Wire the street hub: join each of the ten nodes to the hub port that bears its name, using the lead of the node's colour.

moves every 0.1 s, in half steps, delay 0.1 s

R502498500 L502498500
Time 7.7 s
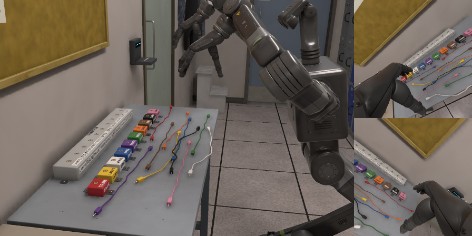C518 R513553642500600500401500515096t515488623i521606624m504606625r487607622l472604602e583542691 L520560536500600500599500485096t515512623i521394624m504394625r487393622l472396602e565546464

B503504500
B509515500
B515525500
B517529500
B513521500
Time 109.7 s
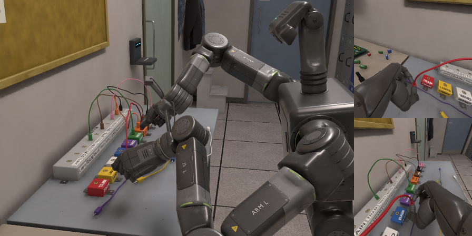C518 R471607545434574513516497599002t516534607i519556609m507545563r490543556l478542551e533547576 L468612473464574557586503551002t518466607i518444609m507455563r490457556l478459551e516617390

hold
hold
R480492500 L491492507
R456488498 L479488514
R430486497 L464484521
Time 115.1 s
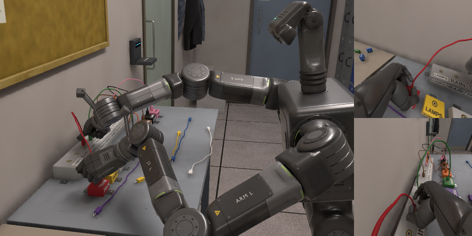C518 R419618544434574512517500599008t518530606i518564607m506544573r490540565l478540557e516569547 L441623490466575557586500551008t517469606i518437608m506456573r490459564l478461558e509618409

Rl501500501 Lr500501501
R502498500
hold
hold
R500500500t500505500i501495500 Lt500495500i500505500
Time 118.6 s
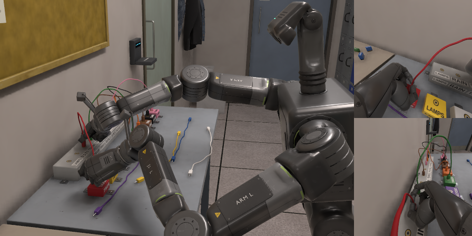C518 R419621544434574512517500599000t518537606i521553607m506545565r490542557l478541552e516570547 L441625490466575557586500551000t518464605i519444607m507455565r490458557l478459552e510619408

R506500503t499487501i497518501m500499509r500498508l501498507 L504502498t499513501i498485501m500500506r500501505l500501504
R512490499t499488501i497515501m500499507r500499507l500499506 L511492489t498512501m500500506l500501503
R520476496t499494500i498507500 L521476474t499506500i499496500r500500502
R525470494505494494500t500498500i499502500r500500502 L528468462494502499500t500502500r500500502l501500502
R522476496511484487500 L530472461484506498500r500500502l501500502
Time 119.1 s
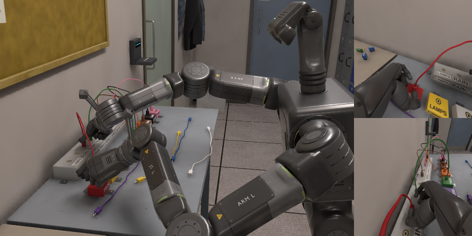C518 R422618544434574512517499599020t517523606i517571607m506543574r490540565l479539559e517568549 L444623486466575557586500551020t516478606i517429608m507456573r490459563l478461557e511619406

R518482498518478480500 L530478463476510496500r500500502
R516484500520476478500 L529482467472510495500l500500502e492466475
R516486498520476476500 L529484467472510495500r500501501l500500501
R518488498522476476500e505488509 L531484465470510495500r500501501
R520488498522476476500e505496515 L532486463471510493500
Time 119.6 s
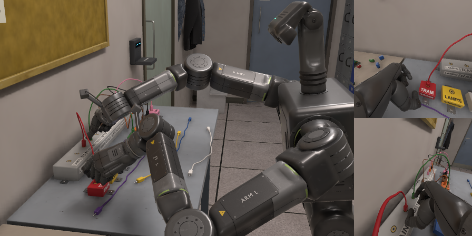C518 R426614543446583513496483598020t517523606i517571608m506543574r490540566l479539559e518562553 L451619476473586542590508543020t517478606i517429608m507456574r490460565l479461560e510612398

R522488498520476478500e506490517 L531486465471510493500
R526488500520476478500 L533488465473512493500
R528490501520476478500 L533488465472512495500
R534494501522476476500e510488521 L533490465472510495500
R536494499520476476500e509496527 L533490469472510495500
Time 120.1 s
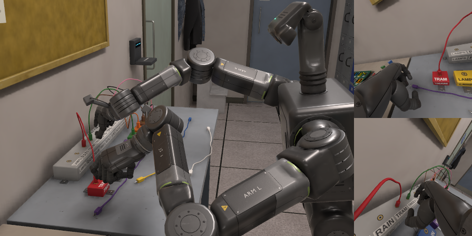C518 R433612543460590519471468590020t517523606i517571608m506543574r490540566l479539559e521558557 L459617466480596521594513532020t517478606i517429608m507456574r490460566l479461560e509606393

R540496502520476476500e511494529 L533492469471510493500
R542498504520476478500 L533494471471510493500
R548498505520474478500 L531494473472510495500e497470488
R554500503520474478500 L531496475472510495500e497462486
R558502504522476476500 L530498479472510495500e497454488
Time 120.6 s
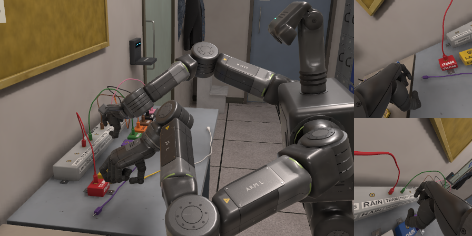C518 R444612544474592529445462574020t517523606i517571608m506543574r490540566l479539559e524554564 L467616457485599499597515520020t517478606i517429608m507456574r490460566l479461560e509599390

R560502506522476476500 L528498481470510495500e495452489
R566506506520476476500 L526502482471510493500e495454493
R569510509520476476500 L526504484473510493500e494458499
R574508507520476478500 L523504488472510495500e494458503
R577514509520476476500 L523506490472510495500e493460507
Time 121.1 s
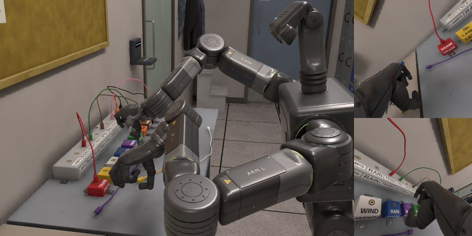C518 R460614545486590542423463553020t517523606i517571608m506543574r490540566l479539559e529548570 L473616451488596476599514508020t517478606i517429608m507456574r490460566l479461560e508588387

R577514509520476476500 L521506494472510495500e491464513
R579516510522478476500 L520510496473510493500e490466519
R581518510522478478500 L518514500473510493500e488464523
R579518510520476478500 L514514501472510495500e487460527
R577522509520476476500 L514516503472512495500e489464535
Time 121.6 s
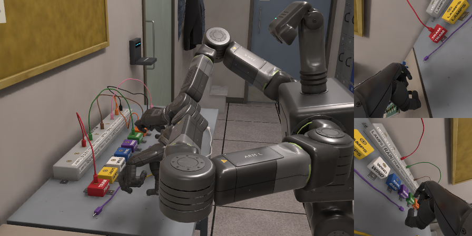C518 R483618548493582557407474526020t517523606i517571608m506543574r490540566l479539559e536543576 L478620449489587452599510494020t517478606i517429608m507456574r490460566l479461560e505576392

R573522509520476476500 L512516505472512495500e489466535
R570524507520476476500 L510518505472510495500e488470541
R564528508522476476500 L510522505472510495500e486478541
R552522507520478478500 L507520507474510496500e488476543
R538520504518482480500 L506520505476508496500e490472541
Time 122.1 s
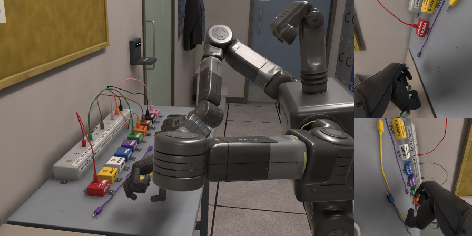C518 R499625551495571570400492502020t517523606i517571608m506543574r490540566l479539559e537541577 L480624449486573433599503483020t517478606i517429608m507456574r490460566l479461560e502569402

R528518501513486485500 L504516504482506496500e494472538
R520520500509490491500 L504518502488504497500e496484526
R512514501 L504514500e497496514
R506508501500498498500 Le499500508
hold
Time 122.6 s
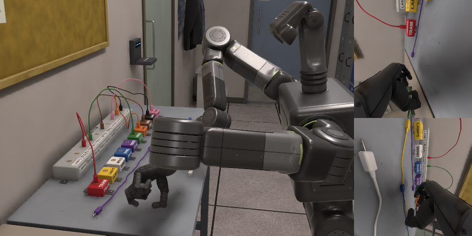C518 R503629551495567574400499494020t517523606i517571608m506543574r490540566l479539559e535542575 L481628450486567427598499480020t517478606i517429608m507456574r490460566l479461560e501566408

hold
hold
L500498500
hold
R498496498 L500498500
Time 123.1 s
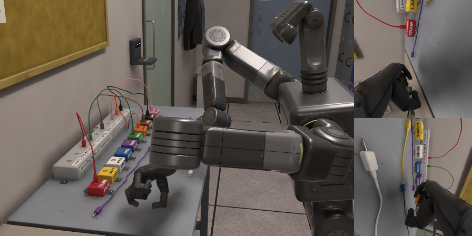C518 R503629551495567574400500494020t517523606i517571608m506543574r490540566l479539559e535542575 L481628450486567427598499480020t517478606i517429608m507456574r490460566l479461560e501565408

L500498500
hold
L500498498
hold
hold
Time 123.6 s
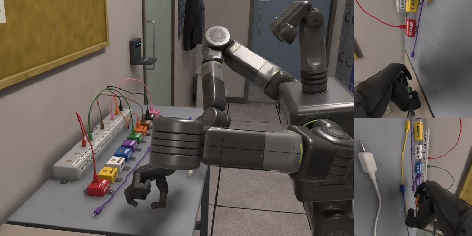C518 R503628551495567574400500494020t517523606i517571608m506543574r490540566l479539559e535542575 L480628450486567427598499480020t517478606i517429608m507456574r490460566l479461560e501565408

B500499500
B498493500
B495483500
R504500504500500500500 B491471500
B487459500
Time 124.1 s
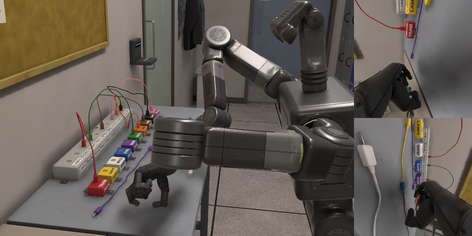C518 R504628554495567574400500494020t517523606i517571608m506543574r490540566l479539559e536542578 L482629453486567427598499480020t517478606i517429608m507456574r490460566l479461560e503565410

B484450499
L504496504 B482442499
B481438500
B480437500
B480436500
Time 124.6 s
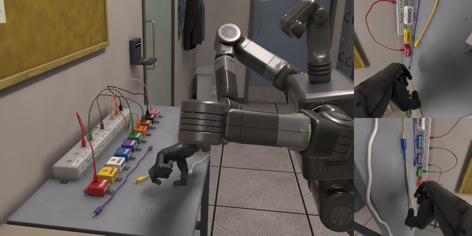C518 R518629582495567574400500494020t517523606i517571608m506543574r490540566l479539559e549542603 L495628481485567427598500480020t517478606i517429608m507456574r490460566l479461560e515565436

B481439499
B483444500
B484450500
B487459500
B491469499
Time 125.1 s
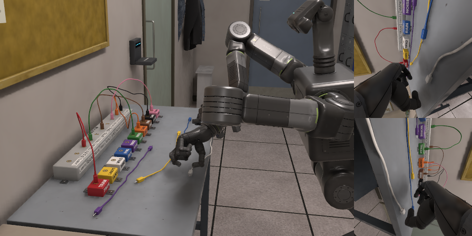C518 R533629612495567574400500494020t517523606i517571608m506543574r490540566l479539559e565542635 L510628511485567427598500480020t517478606i517429608m507456574r490460566l479461560e531565468

B495481500
hold
hold
hold
hold
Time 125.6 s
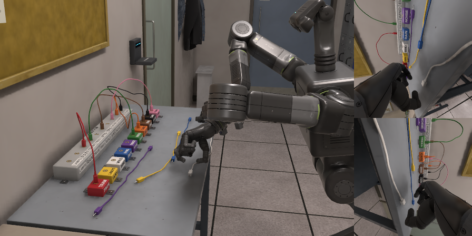C518 R534629616495567574400500494020t517523606i517571608m506543574r490540566l479539559e566542639 L512628514486567427598499480020t517478606i517429608m507456574r490460566l479461560e533565472

hold
hold
hold
hold
R502500498i500499500 L502502498i500501500
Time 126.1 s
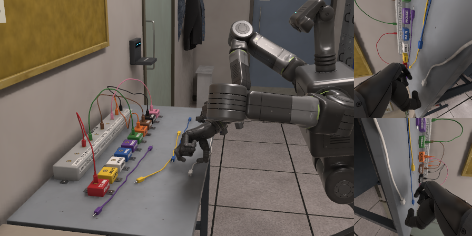C518 R535629616495567574400500494020t517523606i517571608m506543574r490540566l479539559e567542640 L512628515485567427598499480020t517478606i517429608m507456574r490460566l479461560e533565473

R502516502t500505500i500495500 L502518498t501495500i501505500e499496510
R502532504500498500500 L500534498e496498516
R502536504i501495500 L500536500t500496500i500505500e496496518
R502530502500498500500i501495500 L500532500t500498500i500505500e496500516
R500516500500498500500t500501500i500495500 L502520500502502502500t500498500i501505500e499492514
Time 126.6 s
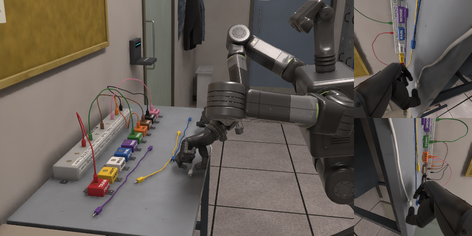C518 R535635617495567574400500493012t517527606i517566608m506543574r490540566l479539559e564546639 L512634515486567427598499480012t517473606i517435608m507456574r490460566l479461560e532565475

R502512498t500502500i500495500 L502514498t500498500i501505500e499496510
Rt500503500i500495500 L502504500t500497500i501505500e499496506
Rt501504500i501495500 Lt500496500i500505500e501496506
Rt501504500i501495500 Lt500496500i500505500
Ri501495500 Lt500496500i500505500
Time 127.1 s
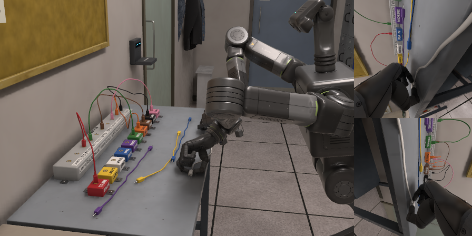C518 R534637617494567574400500492005t517531607i518559608m506543574r490540566l479539559e563548639 L512637515484567427598500479004t517469607i518442608m507456574r490460566l479461560e532564478

Rt500502500i500497500 Lt501498499i501504498
Rt500506496i501493495m500500499r500500499l500501499 Lt501490494i502510493m500500498r500499498l500499498
Rt502514492i503486490m500500497r500500497l500501498 Lt502482489i504517487m500500497r500500497l501500497
Rt503520488i505481486l501500497 Lt502480488i504519486m500500497r500500497l501500497
Ri504481486m500500497r500500497l501501497 Lt503479487i505521485m500500497r500500497l501499497
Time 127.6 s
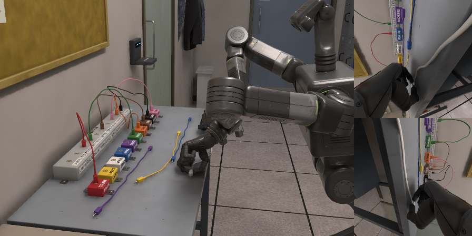C518 R535637617494567574400500492002t518533606i518557608m506543572r490540564l478540558e563548639 L512637515484567427598500479002t518467606i519444608m507456571r490460564l479461557e532564478

Rt503521487i505479485m500500497r500500497 Lm500500497r500500497l501499498
Rm500500497l500500498 Lt502479487m500500497r500500497l500500498
Rt502521487m500500497r500500497l500500498 Lm500500497r500500497l500500498
hold
Rm500500497r500501497l500501498 L502500498m500500497r500499497l500499498
hold
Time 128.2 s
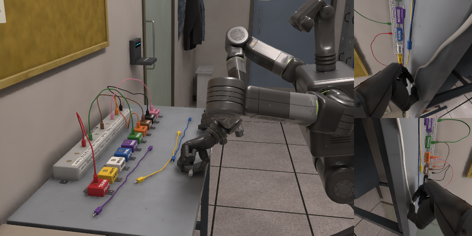C518 R535637617494567574400500492001t518534607i518557609m506543567r491540559l479540554e563548639 L512637515484567427598500479001t518466607i518444609m507456566r490460559l479460553e532564478

Rm500500497l500501498
Rr499501499 Lm500499498r500499499l500499499
hold
Rm500501498r499501499l500501499
R502496500498502504500 L502496496502498500500r499499499
R500490500493508507500 L502490496508498499500
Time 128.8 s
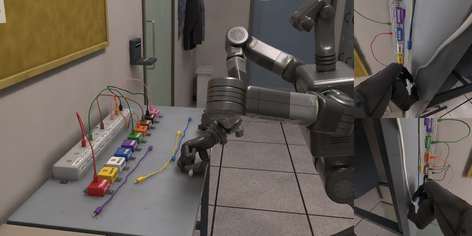C518 R535637617494567574400499493002t518534607i518557609m506544563r490542556l478542551e563548639 L512637515485567428598500480002t518466607i518444609m507455563r490458556l478458551e532564477

R498482500487514513500 L502482498518498500500
R498474498482518518500 L500474500524496500500
R496470496478522520500 L498468498528494501500
R492468495476522522500 L498468498530494501500
R489468493476524522500 L496470500530496501500
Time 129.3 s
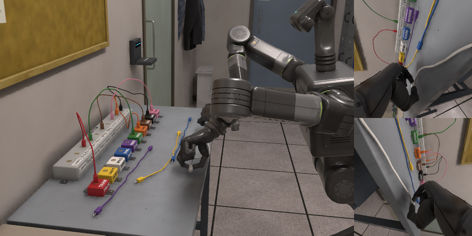C518 R534632616495576565401487508002t518534607i518556609m506544562r490542556l478542551e565547642 L511632515487579440599503483002t518466607i518444609m507455563r490458556l478458551e534562469

R487468491478524522500 L494470501530494501500
R485468489478524522500 L494470501530494501500
R483468488478522522500 L494470501528494501500
R483468486478522522500 L494470503528496501500
R481468486476522522500 L493470505530496501500e522498462
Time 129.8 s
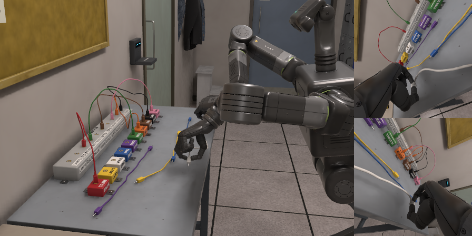C518 R529625613490586550409472531002t518534607i518556609m506544562r490542556l478542551e568547646 L510626516489592462599507489002t518466607i518444609m507455563r490458556l478458551e540561456

R479470484476522522500 L491472505530496501500e524496458
R477470484478522522500 L491474505530494501500
R478468482478524524500 L489470505530494501500
R478476480476524522500 L492480503528494499500
R476472480476522522500 L489476505528496501500
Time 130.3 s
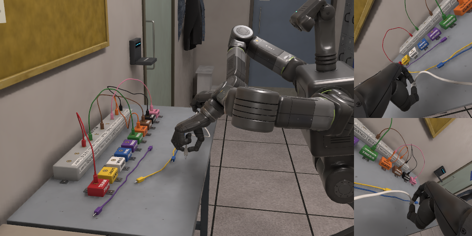C518 R523618608481592534425464555002t518534607i518556609m506544562r490542556l478542551e568547646 L507620518490599487599509496002t518466607i518444609m507455563r490458556l478458551e545561447

R476474482478522522500e493496487 L489476507530496501500
R476474482478522522500e494486479 L491478507530494501500
R476474480478522522500e494484477 L491478505530494501500
R474474477476522524500e492492481 L491480505530494501500
R476478480476524522500e490496479 L491482507530496501500
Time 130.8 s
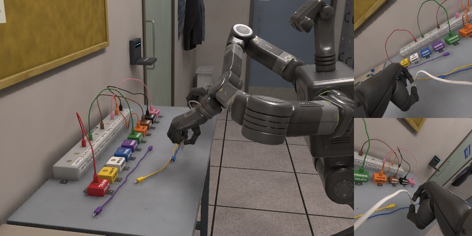C518 R516612602468593520445465575002t518534607i518556609m506544562r490542556l478542551e567545643 L504615521490599512599510503002t518466607i518444609m507455563r490458556l478458551e550564439

R476480482476522522500e494486477 L489482507528496501500
R478482482476522522500e492490475 L491486507528494501500
R478482482478522522500e490498481 L491486507530494501500
R480486482478522522500e488502479 L493488507530496501500
R480488482476522522500e491494473 L491492505530496501500
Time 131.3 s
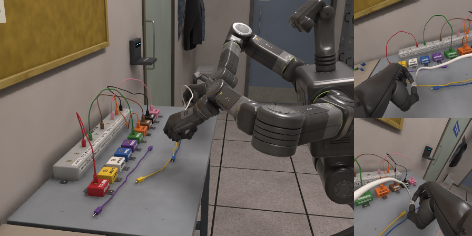C518 R509607597454588509468473591002t518534607i518556609m506544562r490542556l478542551e564544638 L501611524489592537599508510002t518466607i518444609m507455563r490458556l478458551e555568433

R479488484476522522500e494490477 L493494505530494501500
R481490484476522522500 L493494505530494501500
R485494487478524522500 L495496506528496501500
R487496489478522520500 L495498506526496500500
R489498491480518518500 L496500504524496500500
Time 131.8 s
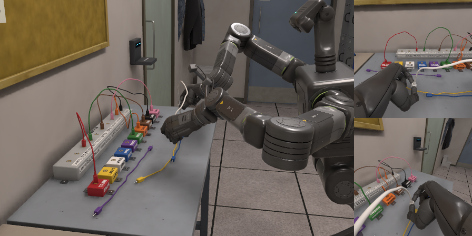C518 R503605592438579503491489599002t518534607i518556609m506544562r490542556l478542551e562544632 L499610525487580558599505516002t518466607i518444609m507455563r490458556l478458551e559573428

R489502491487512513500 L497504506518496502500
R487512489493506507500 L495514508
R487514489 L497516508
hold
R500500500 L502500502
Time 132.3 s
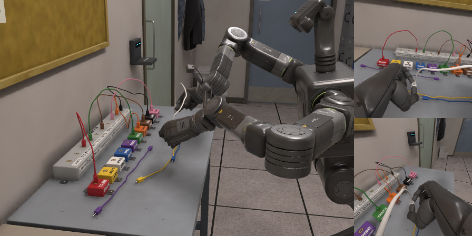C518 R499607589433574502499496600002t518534607i518556609m506544562r490542556l478542551e559547630 L498612527485574566598503518002t518466607i518444609m507455563r490458556l478458551e560577427

hold
hold
L502498502
hold
L502498504
R504500504 L502496504
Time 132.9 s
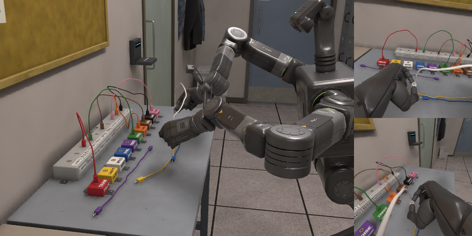C518 R499607589433574502499496600002t518534607i518556609m506544562r490542556l478542551e559547629 L498612527485574566598504518002t518466607i518444609m507455563r490458556l478458551e560577427

hold
hold
L502498502
hold
B501501500
B507506500
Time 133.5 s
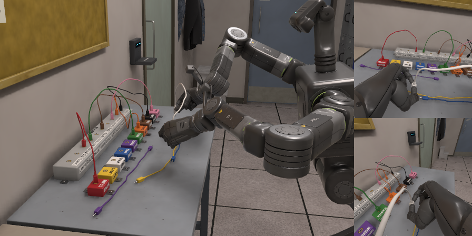C518 R499608590433574502499496600002t518534607i518556609m506544562r490542556l478542551e559547630 L497612527485574566598504518002t518466607i518444609m507455563r490458556l478458551e560577427

B518516500
B530527500
B537533500
B538534500
B533530500
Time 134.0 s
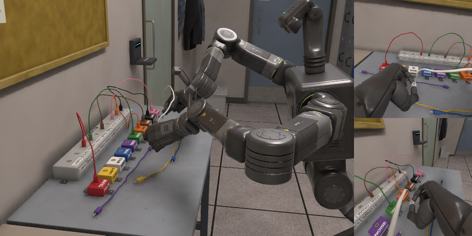C518 R484608580433574502499496600002t518534607i518556609m506544562r490542556l478542551e547548622 L483613518485574566598503518002t518466607i518444609m507455563r490458556l478458551e548577420

B523521499
B510509500
hold
R509494507
hold
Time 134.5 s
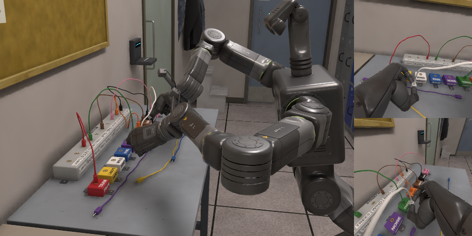C518 R476607575432574502499497600002t518534607i518556609m506544562r490542556l478542551e536547615 L475612513485574566598504518002t518466607i518444609m507455563r490458556l478458551e536577412

hold
hold
hold
hold
hold
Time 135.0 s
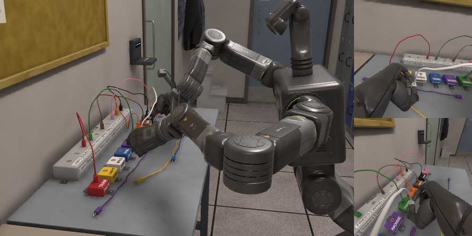C518 R475608574433574502499496600002t518534607i518556609m506544562r490542556l478542551e535547614 L474613512485574566598503518002t518466607i518444609m507455563r490458556l478458551e536577412

L502498502
hold
R500500500
hold
hold
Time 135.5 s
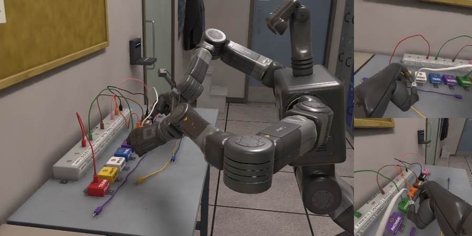C518 R476608574433574502499496600002t518534607i518556609m506544562r490542556l478542551e535547614 L474613512485574566598504518002t518466607i518444609m507455563r490458556l478458551e536577412

R482484502 L493492507
R456472500t502520488i505479483m500501500r500501499 L478486516
R426460499 L461482524
R408458497 L453482530
R396460498 L447484531
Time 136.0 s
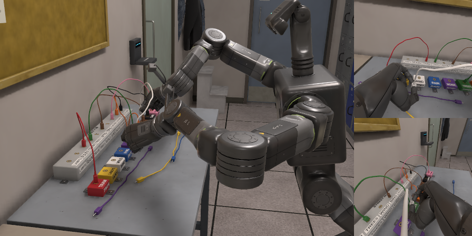C518 R465602574433574502499496600002t518534607i519556609m506545562r490543556l478542551e535547612 L468610516485574566598503518002t518466607i518444609m507455563r490458556l478458551e533577415

R394466498 L447488533
R392480498 L444498535i505521483r500499500e462492543
R392498498500500502500 L446508535
R402530497t503522486i505478484 L451524529
R416556498 L457538526
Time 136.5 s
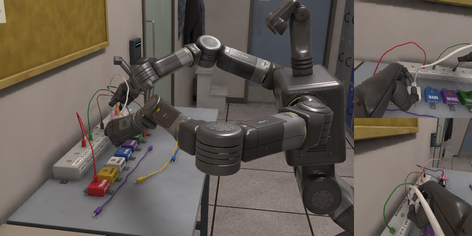C518 R435599573433574502499497600002t518534607i519556609m506545562r490543556l478542551e528555595 L453611525486574566598503518002t518466607i519444609m507455563r490457556l478458551e522576428

R444572499e476586454 L472544517
R470574501e482586476 L487542511
R490562501e489572491 L497532506
R498546502e494552495 L502524504
R502524500e496530496 L502510502
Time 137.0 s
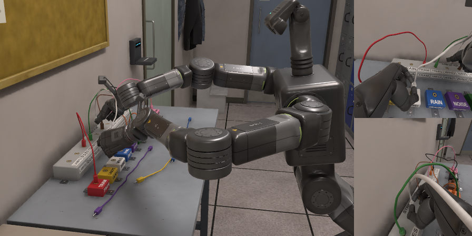C518 R426616573433574502499496600002t518534607i519556609m506545562r490543556l478542551e524573589 L449621527485574566598504518002t518466607i519444609m507455563r490457556l478458551e519581431

hold
L502498500
hold
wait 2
R502504502t503524484i505477482 L500506500498500500500t502478486i505522482
R502512504498500498500t503525483i506476481 L500514500t502477485i505523481
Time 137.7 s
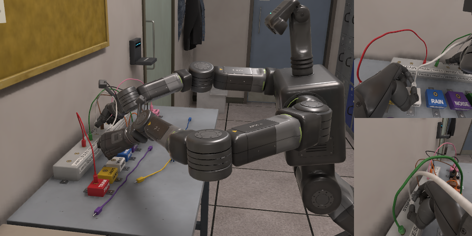C518 R426617573433574502499496600002t518534607i519556609m506545562r490543556l478542551e524574590 L448622527485574566598504518002t518466607i519444609m507455563r490457556l478458551e519582431

R502518502e498524496 L500520502
R502518502e498528496 L500518502
R504520502e498528498 L502518502
R502518502e499522494 L502520500
R502516500 L500518500
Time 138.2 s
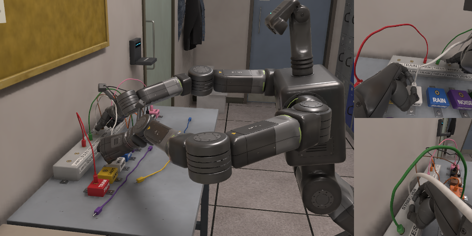C518 R426621573433574502499497600002t518534607i518556609m506545562r490543556l478542551e524578590 L448626527485574565598504518002t517466607i519444609m507455563r490457556l478458551e519584432

hold
R502508500
hold
hold
R500504500t501514493i503486492 L500504500t501487493i502514491
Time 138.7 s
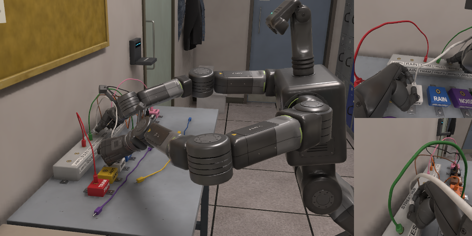C518 R426622573433574502499497600002t518534607i518556609m506545562r490543556l478542551e524580589 L448627527485574566598504518002t517466607i519444609m507455563r490457556l478458551e519585432

R500500500t499500500i500499500 L500500502t499500500i500501500
R500496500t500499500i500501500 L500496502500500498500t500501500i500499500
R500490500498500500500t500498500i500502500 L502488504500500496500t500502500i500498500
R498480502496500500500t500497500i500502500 L501478508500500496500t500503500i500498500
R496470502494500501500t501497500i500502499 L503468512500500496500t500503500i499497499
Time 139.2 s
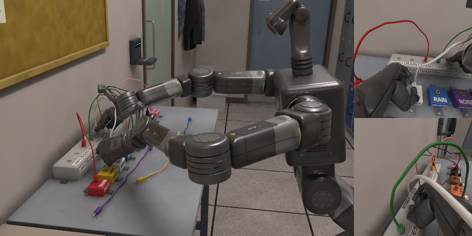C518 R425622573434575501499498600005t518532607i518558610m506545562r490543556l478542551e523579589 L448627527487574565598501518004t517468607i519442609m507455563r490457556l478458551e519584432

R498474502t500496500i499506499m500499504r500499504l500498503 L503474508t500504500i499494499m500501504r500502503l500501501
Rt500499500m500498507r500499503l500499503 L504488504t500501500i499495499m500502507r500503504l501503503
Rt499501499i499503499m500498507r500498507l501498506 Lt500499500i499498500m500502507r500502507l501502505
Ri500500499m500499507r500499504l501499503 Li499500500m499500506l500501503
Rm500500505 Lm499499504r500500504l500500502
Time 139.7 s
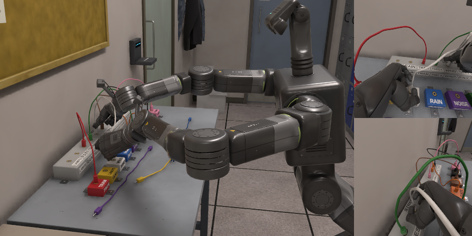C518 R424618573433574499499500600009t518530607i518564608m506543570r490541561l478540555e523577589 L448623528488574566598500518008t517470607i518437608m507457570r490460562l479461555e518582433

Rt500505500i501495500r500500504l500499504 Lt500495500i501506500m500499504r500500503l500500504
R500500502m500501502 L504500500
R498502502i500495500
Rt500502500i500497500 L502502500t500498499r500500501
R502504502l501500500 L500504502t500498499
